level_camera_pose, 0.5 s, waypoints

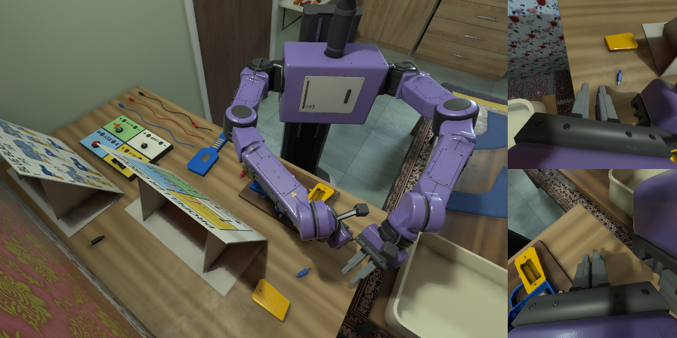R 254 641 303, 61 76 23, 36 0 -93, 8. L 238 619 186, -51 79 -35, -56 1 83, 17. Base. Camera 707, 1 78 63, 100 -1 0
R563660326561576523536500407008 L559655296449579465444501583017 B500500500

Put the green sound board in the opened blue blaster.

R564655326561576524536500407005 L559655296449579466445501583017
